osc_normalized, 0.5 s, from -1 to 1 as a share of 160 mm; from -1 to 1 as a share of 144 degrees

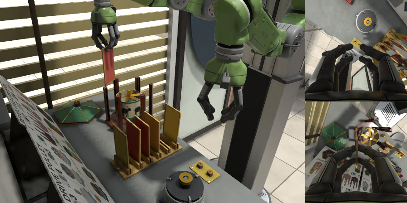R 582 -216 334, -1 0 -100, -71 70 1, 0, tips 18 -5 147, 18 9 146, -18 8 146, -18 -7 146. L 454 299 285, 0 0 -100, 71 -70 0, 15, tips 18 16 147, 18 -15 146, -18 -15 147, -18 15 147. Base. Camera 841 677 610, -40 -77 -50, -89 46 1

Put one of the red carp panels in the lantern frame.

[0.000, 0.002, -0.351, 0.000, 0.000, 0.000, 1.00, 0.000, 0.000, 0.000, 0.000, 0.000, 0.000, 0.000, 0.000, 0.000, 0.000, 0.000, 0.000, 0.000, 0.000, 0.000, 0.000, 0.000, 0.000, 0.75, 0.000, 0.000, 0.000, 0.000, 0.000, 0.000, 0.000, 0.000, 0.000, 0.000, 0.000, 0.000, 0.000, 0.000, 0.000]
